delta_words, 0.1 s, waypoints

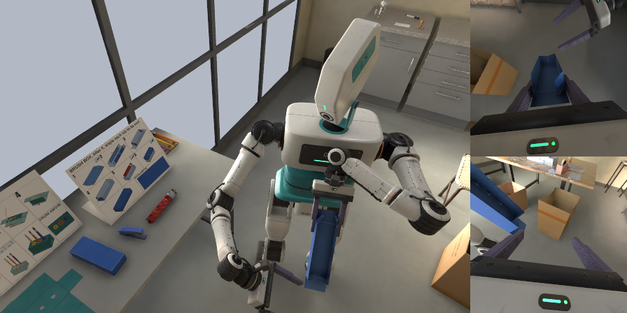R 196 987 370, 81 56 -18, -22 0 -98, 128. L 309 893 577, -12 83 -54, -98 0 22, 72. Base. Camera 1919, 0 69 73, 100 0 0

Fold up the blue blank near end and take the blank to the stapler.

R right 0 tipaway 0 L right 0 ccw 1 close 8 B585492394
